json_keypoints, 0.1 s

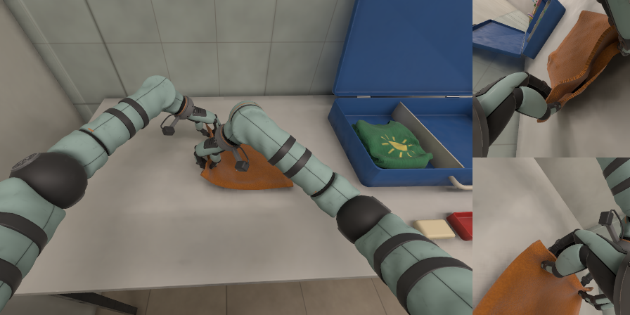R 561 47 62, 13 0 -99, 21 98 3, 2, tips 14 33 103, 18 49 105, 3 47 105. L 694 51 61, 18 -6 -98, -17 98 -9, 2, tips 15 -36 102, 18 -50 105, 4 -51 105. Base. Head -3 36. Camera 194 -4 508, 66 -4 -75, -5 -100 1
{"right": {"points": [545.5, 46.9, 181.3, 559.2, 36.1, 62.1, 563.8, 57.9, 62.7], "thumb": [13.7, 33.5, 103.2], "index": [18.0, 49.4, 105.3], "middle": [3.3, 47.3, 105.0]}, "left": {"points": [672.0, 57.8, 178.5, 691.7, 61.7, 59.7, 695.5, 39.8, 61.7], "thumb": [14.7, -35.6, 102.1], "index": [18.3, -50.4, 104.5], "middle": [4.0, -50.5, 104.6]}, "base": [0.0, 0.0, 0.000], "head": [-0.052, 0.627]}

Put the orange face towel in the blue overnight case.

{"right": {"points": [543.2, 39.7, 197.6, 559.8, 32.5, 78.6, 563.9, 52.1, 79.6], "thumb": [14.7, 48.6, 96.8], "index": [17.0, 35.6, 99.6], "middle": [3.5, 40.8, 102.0]}, "left": {"points": [671.1, 54.7, 194.5, 692.8, 55.2, 76.1, 696.1, 35.6, 78.3], "thumb": [14.6, -48.1, 97.0], "index": [17.2, -39.5, 100.5], "middle": [4.0, -45.8, 102.7]}}
